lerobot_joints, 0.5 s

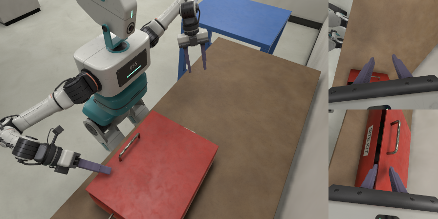R joints 120 124 -92 124 117 -77 -99, 338 -410 151, 61 46 -64, 71 4 71, 39. L joints 151 53 -111 123 120 -84 11, 374 189 232, 33 -9 -94, 78 59 22, 59. Torso joints 288. Base. Camera 711 -583 904, -36 54 -76, 82 57 1
{"right_j1.pos": 120.1, "right_j2.pos": 123.7, "right_j3.pos": -91.8, "right_j4.pos": 123.9, "right_j5.pos": 117.3, "right_j6.pos": -76.5, "right_j7.pos": -99.4, "right_grip.pos": 31, "left_j1.pos": 151.1, "left_j2.pos": 52.6, "left_j3.pos": -110.7, "left_j4.pos": 122.7, "left_j5.pos": 119.6, "left_j6.pos": -84.1, "left_j7.pos": 11.0, "left_grip.pos": 46, "t1.pos": 287.6, "forward.pos": 0.0, "left.pos": 0.0, "turn_left.pos": 0.0}

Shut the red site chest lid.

{"right_j1.pos": 119.7, "right_j2.pos": 125.6, "right_j3.pos": -93.1, "right_j4.pos": 124.6, "right_j5.pos": 117.0, "right_j6.pos": -75.7, "right_j7.pos": -101.2, "right_grip.pos": 30, "left_j1.pos": 151.1, "left_j2.pos": 52.6, "left_j3.pos": -110.7, "left_j4.pos": 122.7, "left_j5.pos": 119.6, "left_j6.pos": -84.1, "left_j7.pos": 11.0, "left_grip.pos": 46, "t1.pos": 287.7, "forward.pos": 0.0, "left.pos": -0.1, "turn_left.pos": 0.0}
